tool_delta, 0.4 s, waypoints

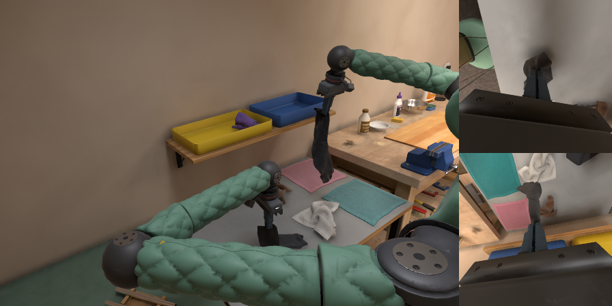R 357 388 1145, -12 98 17, -82 0 -58, 3. L 95 701 856, 0 100 1, -40 0 91, 2. Camera 856, -3 43 90, 100 6 0

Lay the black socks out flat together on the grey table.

R500501500500500500501 L620468588500500490498
